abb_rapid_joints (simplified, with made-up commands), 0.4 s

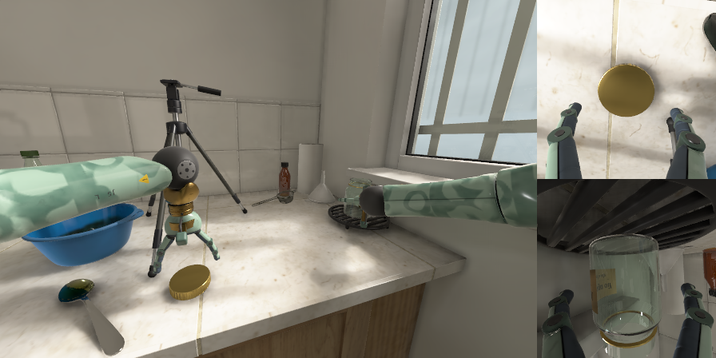R joints 45 53 -60 68 -12 -42 7, 532 -444 970, 78 -53 -34, 56 83 0, 83, tips 0 -56 92, 0 57 93. L joints 59 16 -67 78 -124 94 146, 433 27 942, 2 -1 -100, -4 100 -1, 83, tips 0 49 96, 0 -49 97. Torso joints 480. Camera 122 -29 1161, 93 -28 -23, -29 -96 0
T_ROB_R: MoveAbsJ [44.7,53.4,-60.1,68.1,-12.3,-42.4,6.9], v10, fine, tool0;
T_ROB_R: g_MoveTo 83.2;
T_ROB_R: Set_thumb [0.0,-56.4,92.1];
T_ROB_R: Set_index [0.0,56.5,92.9];
T_ROB_L: MoveAbsJ [59.3,16.1,-66.6,77.9,-124.2,93.6,146.3], v10, fine, tool0;
T_ROB_L: g_MoveTo 83.2;
T_ROB_L: Set_thumb [0.0,49.3,96.1];
T_ROB_L: Set_index [0.0,-49.2,96.6];
Set_torso [480.0];

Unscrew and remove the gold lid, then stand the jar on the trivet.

T_ROB_R: MoveAbsJ [37.8,61.4,-59.1,92.8,-11.6,-58.9,8.4], v300, fine, tool0;
T_ROB_R: Set_index [0.0,56.7,92.6];
T_ROB_L: MoveAbsJ [60.2,27.5,-61.4,100.7,-122.7,95.8,149.6], v300, fine, tool0;
T_ROB_L: Set_index [0.0,-49.5,96.5];
